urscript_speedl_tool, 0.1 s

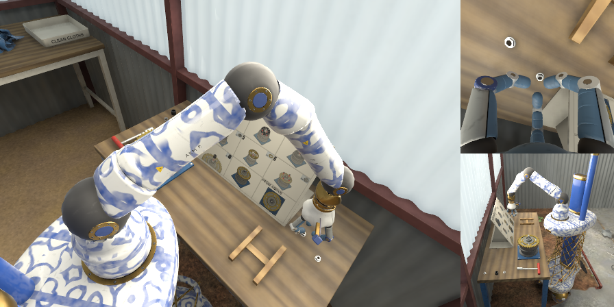R 290 718 383, 1 100 0, -68 1 74, 24, tips 0 -20 133, 17 10 133, -17 10 133. Base. Camera 756, 5 72 69, 100 -7 0

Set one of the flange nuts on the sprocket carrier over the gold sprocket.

speedl(in_tool([-0.001, 0.011, 0.032, 0.00, 0.00, 0.00]), a=5)
rq_move(212)
set_thumb([0.000, 0.000, 0.000])
set_index([0.000, 0.000, 0.000])
set_middle([0.000, 0.000, 0.000])
set_base([0.000, 0.000, 0.00])
